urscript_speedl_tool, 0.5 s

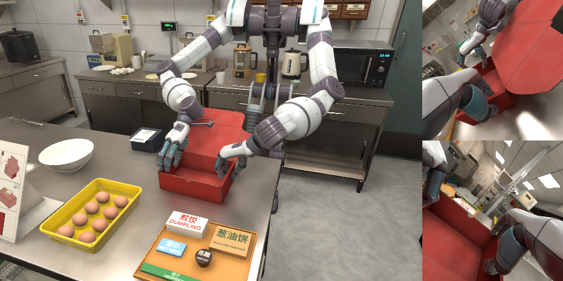R -167 579 851, -28 89 -34, -28 -42 -86, 69, tips 20 13 153, 30 102 154, 6 103 154. L 59 605 814, -9 100 3, 95 9 -30, 4, tips 22 -47 152, 29 -71 155, 6 -73 155. Base. Camera 1464, -1 49 87, 100 2 0

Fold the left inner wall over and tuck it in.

speedl(in_tool([-0.004, 0.008, -0.039, 0.57, 0.13, 0.03]), a=5) # right
rq_move(107) # right
set_thumb([0.005, 0.000, 0.003]) # right
set_index([0.000, 0.000, 0.000]) # right
set_middle([0.000, 0.000, 0.000]) # right
speedl(in_tool([0.000, 0.000, 0.000, 0.00, 0.00, 0.00]), a=5) # left
rq_move(232) # left
set_thumb([-0.003, 0.024, 0.005]) # left
set_index([-0.001, -0.018, 0.003]) # left
set_middle([0.000, -0.015, 0.002]) # left
set_base([0.000, 0.000, 0.000])
